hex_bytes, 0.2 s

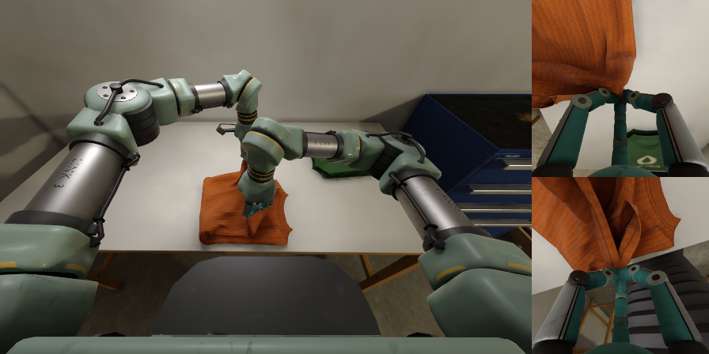R -37 445 276, -16 99 0, 56 9 -83, 0, tips 0 -8 143, 5 1 141, -6 5 143. L -54 443 497, 1 100 0, -56 1 83, 0, tips 0 10 144, 6 -5 142, -5 -3 142. Base. Head 0 48. Camera 1388, 0 75 67, 100 0 0

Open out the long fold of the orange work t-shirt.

71B78877F8577CE81EECA8008008008008008008008008008BA8547557EB81E813F02800800800800800800800800800800800800800800
